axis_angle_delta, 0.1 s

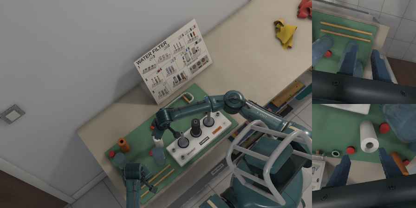R 526 143 998, 21 10 -97, -43 90 0, 54. L 360 361 1062, 0 0 -100, 0 100 0, 28. Base. Camera -39 374 2393, 44 -20 -88, -62 -78 -13

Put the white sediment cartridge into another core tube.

right position: 0.9 1.8 -2.4; rotation: 0.21 -0.44 0.87 4.6
left position: 0.0 0.0 0.0
base: 0.0 0.0 0.0
